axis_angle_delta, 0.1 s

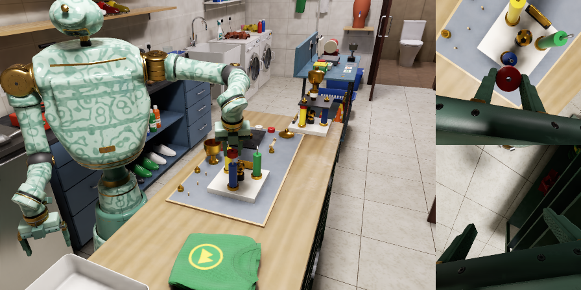R 374 -235 806, 0 0 -100, 0 100 0, 110. L 427 411 1065, -27 10 -96, 31 95 1, 37. Base. Camera 1295 78 1581, -84 27 -46, 32 95 -3

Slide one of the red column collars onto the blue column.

right position: 0.0 0.0 0.0
left position: -2.2 1.0 0.0; rotation: -0.15 0.97 0.21 0.7; gripper: 2.5
base: 0.0 0.0 0.0
